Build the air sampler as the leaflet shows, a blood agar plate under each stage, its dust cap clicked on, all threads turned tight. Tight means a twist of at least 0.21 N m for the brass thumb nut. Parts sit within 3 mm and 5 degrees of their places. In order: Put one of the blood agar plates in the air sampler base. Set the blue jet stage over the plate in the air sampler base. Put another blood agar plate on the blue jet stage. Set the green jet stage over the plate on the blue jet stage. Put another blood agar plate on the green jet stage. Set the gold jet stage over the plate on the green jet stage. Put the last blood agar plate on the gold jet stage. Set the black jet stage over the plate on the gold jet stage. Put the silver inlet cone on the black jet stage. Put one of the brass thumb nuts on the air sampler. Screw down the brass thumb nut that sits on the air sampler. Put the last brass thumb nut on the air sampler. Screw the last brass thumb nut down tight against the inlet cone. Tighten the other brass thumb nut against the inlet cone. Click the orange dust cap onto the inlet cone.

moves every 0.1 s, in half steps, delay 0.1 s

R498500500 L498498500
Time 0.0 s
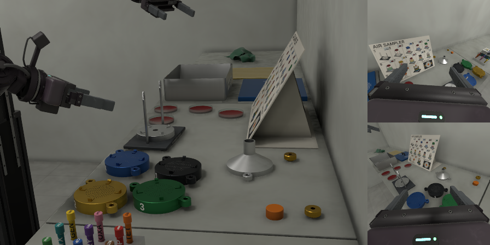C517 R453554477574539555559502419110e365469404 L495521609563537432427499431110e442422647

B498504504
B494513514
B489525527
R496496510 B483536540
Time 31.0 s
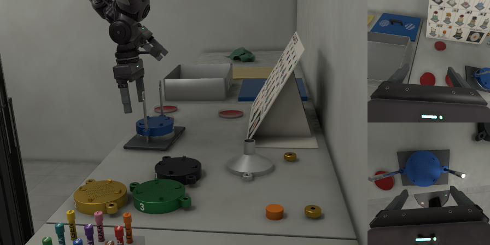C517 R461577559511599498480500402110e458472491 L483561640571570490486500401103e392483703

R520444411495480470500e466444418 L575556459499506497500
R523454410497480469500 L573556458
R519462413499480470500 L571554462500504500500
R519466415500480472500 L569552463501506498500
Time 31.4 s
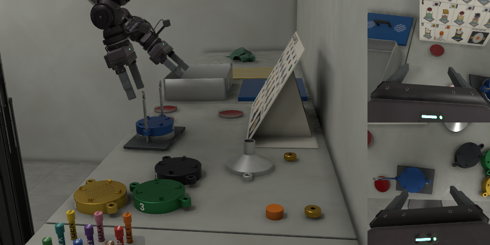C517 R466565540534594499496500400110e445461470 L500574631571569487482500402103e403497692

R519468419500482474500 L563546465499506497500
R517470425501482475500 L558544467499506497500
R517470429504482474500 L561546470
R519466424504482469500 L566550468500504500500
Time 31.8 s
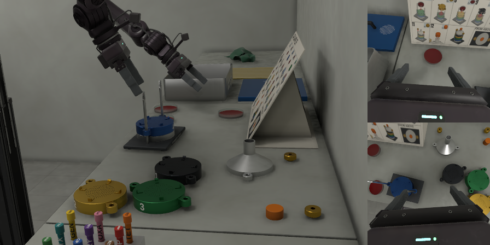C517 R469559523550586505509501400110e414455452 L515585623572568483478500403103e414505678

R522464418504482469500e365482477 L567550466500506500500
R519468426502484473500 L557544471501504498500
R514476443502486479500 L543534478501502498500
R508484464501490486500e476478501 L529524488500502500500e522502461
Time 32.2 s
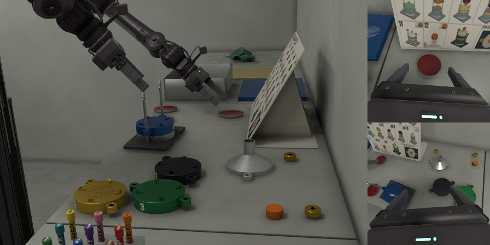C517 R473552508564575514520500402110e393451449 L528595617572567481475500403103e423507665

R503488482501494492500 L517512496e519504473
hold
R500492500
L497500503
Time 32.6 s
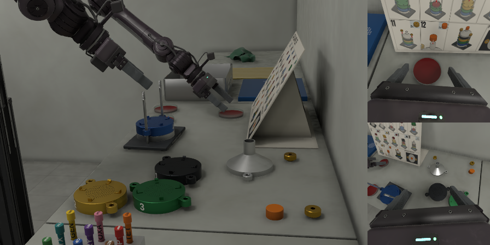C517 R475550502568571518526500403110e389448449 L533598614571567481474500404103e427508658

hold
hold
hold
hold
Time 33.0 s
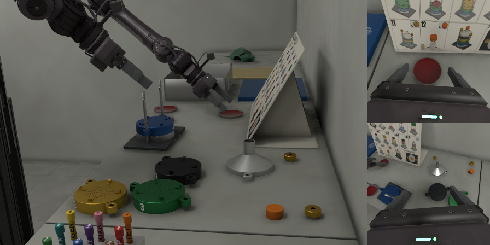C517 R475550502568571518525500403110e389448449 L532599614571567481474500404103e427508658

hold
R498500506 L497496503
R497500507 L496496505
hold
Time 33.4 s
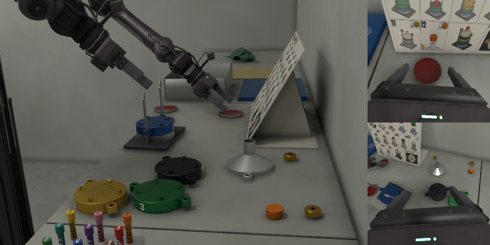C517 R475550503568571518525500403110e389448449 L532598615571567481474500403103e427508658

hold
hold
L506510500499502497500
L515524500
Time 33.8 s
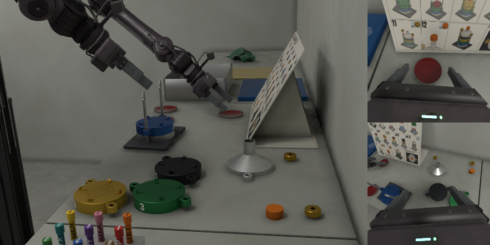C517 R475550503568571518525500403110e389448449 L533599615572567480473500404103e428508657

L515528500
L509522499
L502510501
hold
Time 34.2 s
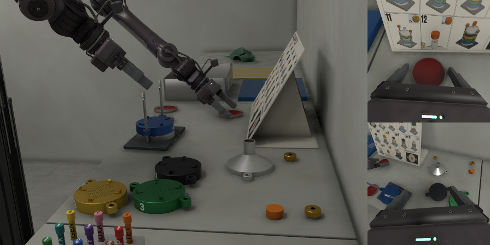C517 R475550503568571518525500403110e389448449 L536604614572567480473500404103e431508647

hold
L497498503500500500497
hold
hold
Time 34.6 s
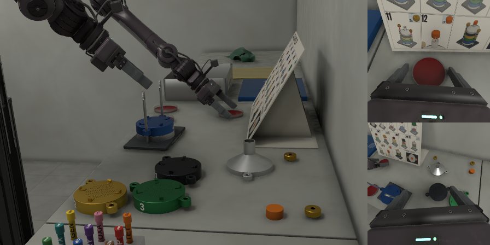C517 R475550503568571518525500403110e389448449 L536604614572566480473500404103e431508647

hold
L497498501500500500496
L497498503500500500497
hold
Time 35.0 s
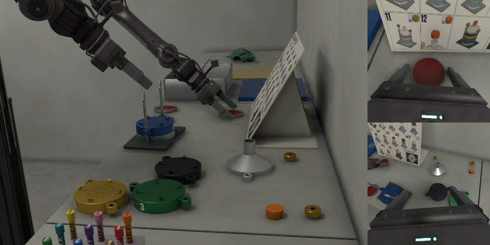C517 R475550503568571518525500403110e389448449 L536605614572567480473500404097e431508647

L497498503500500500497
hold
L497498501498500499497
hold
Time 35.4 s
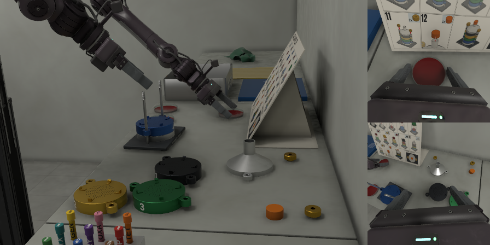C517 R475550503568571518525500403110e389448449 L536605614572566480473500404091e431508647

L496496500500500500497
L496496500
L497498503500500500497
hold
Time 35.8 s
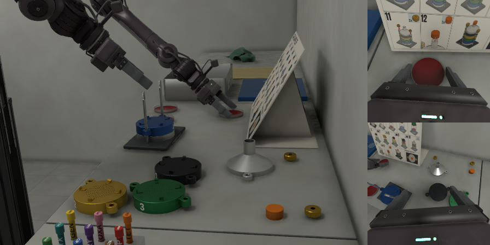C517 R475550503568571518525500403110e389448449 L536604614572566480473500404087e431508647

hold
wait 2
L488486497
L472474493
L451464489
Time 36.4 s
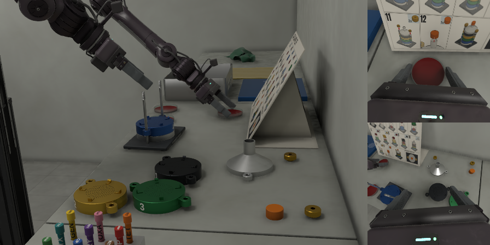C517 R475550503568571518525500403110e389448449 L533602614572567480473500404087e428509653

L428458486500502500500
L410458484500504500500
L402462482498504499500
L397468483498504499500
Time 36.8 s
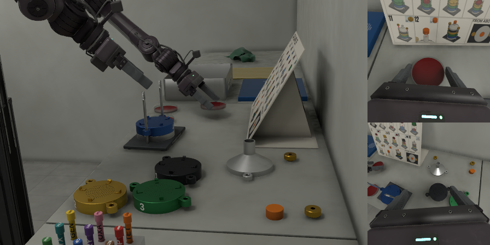C517 R475550503568571518525500403110e389448449 L515594610571567479471500404087e417509671

L394472484501504498500
R499498502 L394472484501504498500
L396472485498504499500
L398474481498504499500
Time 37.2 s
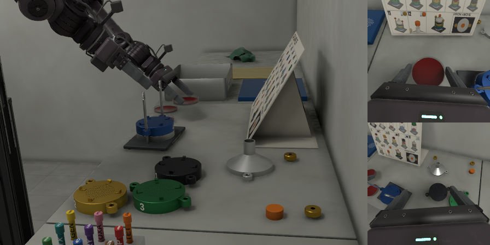C517 R475550503568571518525500403110e389448449 L495588607571567477469500405087e408507679

L398474475500504500500
L403476462500504500500
L412480446500506500500
L425486427
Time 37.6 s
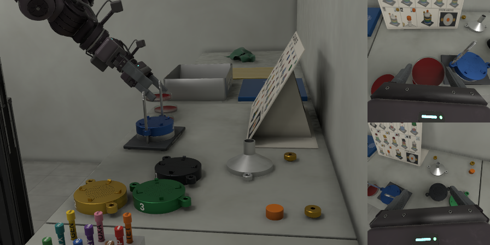C517 R475550503568571518525500403110e390448449 L471583599570567474465500406087e398506684

L440488414498504499500
L456494405500504500500
L469498404501504498500
L477498411
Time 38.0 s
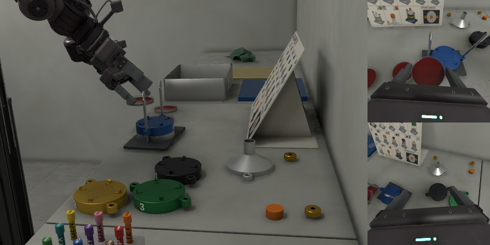C517 R475550503568571518525500403110e390448449 L461581578569567472463500407087e398515671

L481498428500502500500
L487498452
L492498471
L494498487
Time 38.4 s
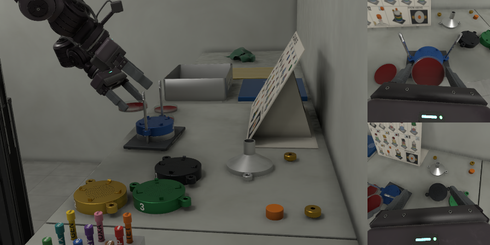C517 R475550503568571518525500403110e390448449 L459581566569567472462500408087e399519661

L497500497
hold
hold
hold
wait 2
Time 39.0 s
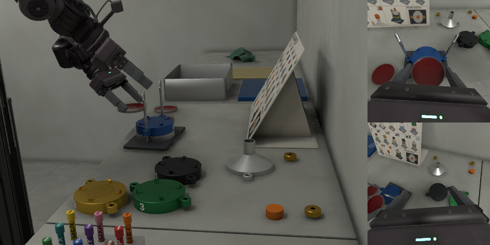C517 R475550503568571518525500403110e390448449 L459581565569567472462500408087e399520661

L512500498
L526504495
L543508489
L557514486498500499500
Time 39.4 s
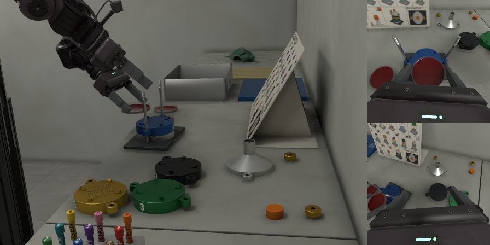C517 R475550503568571518525500403110e390448449 L464582564569567472462500408087e401520659

L555516485
L545518490
L526518493
L507520498
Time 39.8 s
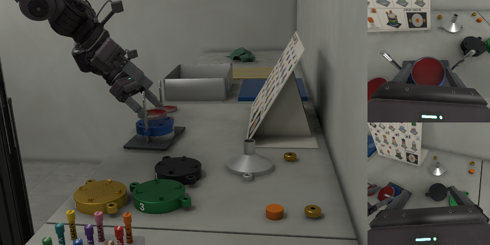C517 R475550503568571518525500403110e390448449 L475587561569566471462500408087e405520654

L500518500
L497514501500500500508
hold
L497502501
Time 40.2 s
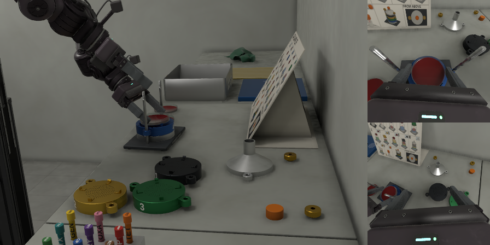C517 R475550503568571518525500403110e390448449 L475590561569566471462500408091e405521652

hold
hold
hold
R502492494499508502500 L490484504
R506490485500516504500 L478468511
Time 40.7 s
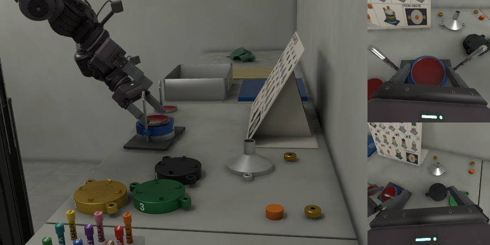C517 R475550503568571517525500403110e389448449 L475590561569566471462500408095e405520653

R507498477499530508500 L460456521e480494533
R507514471497542514500 L443448531
R508530469500552517500 L443442546
R508540469502558518500 L456442562500498500500
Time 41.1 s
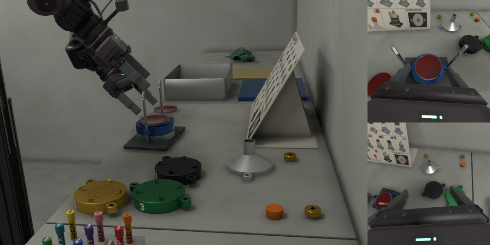C517 R477552497564576500499500400110e395450449 L465580566569567471461500408095e400518663

R507544471503560519500 L478450582500494500500
R507542471505560519500 L496460597501490503500
R505540470508560518500 L501466606501488503500
R505540472510560517500e592518528 L501468606500488500500
